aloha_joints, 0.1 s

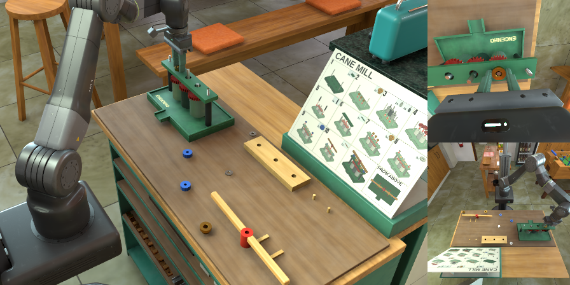R joints -37 50 54 0 76 37, 611 330 167, 0 0 -100, 0 100 0, 31. Torso joints 472. Base. Camera -90 -961 1019, 43 65 -63, 84 -54 1
[-0.641, 0.877, 0.934, -0.004, 1.328, 0.645, 0.28, 0.472, 0.000, 0.000, 0.000]

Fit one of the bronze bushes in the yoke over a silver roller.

[-0.640, 0.882, 0.933, -0.003, 1.325, 0.644, 0.00, 0.472, 0.000, 0.000, 0.000]
